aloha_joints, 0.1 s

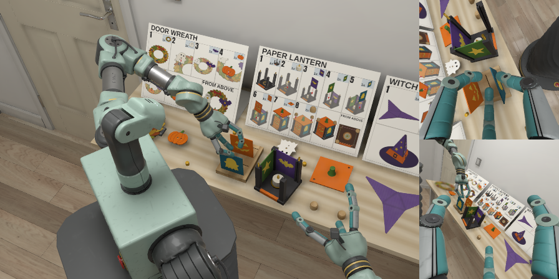R joints 14 47 4 121 -81 73 -150, 419 -183 312, 27 96 -7, 96 -27 -8, 142, tips 0 -82 147, 71 41 147, -71 41 147. L joints 103 77 -123 138 -125 48 -86, 384 245 141, 35 -44 -83, -77 -64 1, 30, tips 0 23 147, 20 -11 146, -20 -11 146. Torso joints 386. Base. Camera -61 -661 1312, 25 62 -74, 89 -46 -8
[1.801, 1.352, -2.148, 2.407, -2.182, 0.833, -1.503, 0.21, 0.000, 0.023, 0.147, 0.020, -0.011, 0.146, -0.020, -0.011, 0.146, 0.253, 0.817, 0.066, 2.110, -1.418, 1.266, -2.621, 1.00, 0.000, -0.082, 0.147, 0.071, 0.041, 0.147, -0.071, 0.041, 0.147, 0.386, 0.000, 0.000, 0.000]

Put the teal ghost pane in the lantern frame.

[1.806, 1.379, -2.156, 2.394, -2.111, 0.803, -1.626, 0.21, 0.000, 0.023, 0.147, 0.019, -0.011, 0.146, -0.020, -0.012, 0.147, 0.255, 0.817, 0.065, 2.110, -1.418, 1.266, -2.618, 1.00, 0.000, -0.082, 0.147, 0.071, 0.041, 0.147, -0.071, 0.041, 0.147, 0.385, 0.000, 0.000, 0.000]
